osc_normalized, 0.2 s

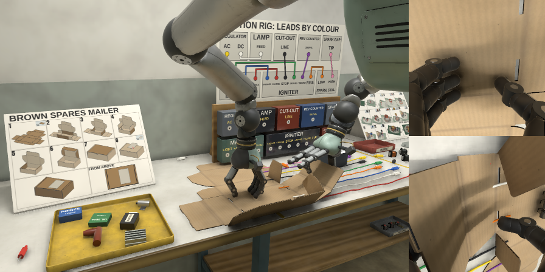R 461 -176 52, -1 47 -88, -2 88 47, 47, tips 0 -34 129, 23 102 129, 0 31 130, -23 101 130. L 513 57 20, 1 0 -100, 18 98 0, 42, tips 0 31 144, 23 -29 146, 0 -28 146, -23 -27 146. Base. Camera -200 496 416, 89 -38 -25, -39 -92 -1

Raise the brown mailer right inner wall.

[-0.021, 0.161, 0.154, 0.004, -0.004, 0.113, 0.28, 0.000, 0.000, 0.000, 0.000, 0.000, 0.000, 0.000, 0.000, 0.000, 0.000, 0.000, 0.000, 0.000, 0.000, 0.000, 0.000, 0.000, 0.000, 0.32, 0.000, 0.000, 0.000, 0.000, 0.000, 0.000, 0.000, 0.000, 0.000, 0.000, 0.000, 0.000, 0.000, 0.000, 0.000]
